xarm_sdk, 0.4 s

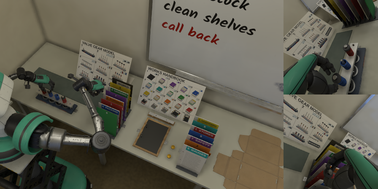R 463 -255 313, 0 1 -100, 97 -23 0, 21, tips 15 26 125, 25 62 126, 5 62 126, -10 43 56, -22 42 51. L 450 141 136, 3 -6 -100, -71 70 -6, 28, tips 14 -24 125, 25 -66 126, 6 -68 126, -10 -43 56, -22 -41 51. Base. Camera -294 -872 1576, 55 23 -80, 42 -91 3
right.set_servo_cartesian([462.7, -255.5, 313.1, 179.9, -0.7, 76.9])
right.set_gripper_position(188)
right.move_thumb(15.0, 26.0, 124.6)
right.move_index(24.6, 62.2, 125.6)
right.move_middle(5.4, 62.2, 125.6)
right.move_ring(-10.2, 42.8, 55.5)
right.move_little(-22.3, 42.3, 50.6)
left.set_servo_cartesian([450.0, 140.9, 136.1, -176.6, -1.2, -134.7])
left.set_gripper_position(248)
left.move_thumb(14.2, -23.9, 125.0)
left.move_index(24.9, -66.2, 125.8)
left.move_middle(5.8, -67.6, 126.0)
left.move_ring(-10.5, -42.9, 56.0)
left.move_little(-21.9, -41.3, 50.8)
base.move(0.0, 0.0, 0.0)

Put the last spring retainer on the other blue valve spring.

right.set_servo_cartesian([457.8, -164.4, 269.0, 180.1, -1.5, 84.2])
right.set_gripper_position(58)
right.move_thumb(16.3, 36.9, 122.3)
right.move_index(23.5, 57.2, 124.4)
right.move_middle(6.0, 57.5, 123.2)
right.move_ring(-10.6, 42.2, 56.3)
right.move_little(-21.6, 41.8, 50.9)
left.set_servo_cartesian([478.3, 193.5, 150.1, -178.1, -0.5, -127.6])
left.set_gripper_position(349)
left.move_thumb(14.7, -19.6, 124.5)
left.move_index(24.4, -73.7, 125.7)
left.move_middle(5.8, -73.8, 124.9)
left.move_ring(-9.9, -40.7, 60.8)
left.move_little(-21.5, -39.7, 56.8)
base.move(0.0, 0.2, 0.0)
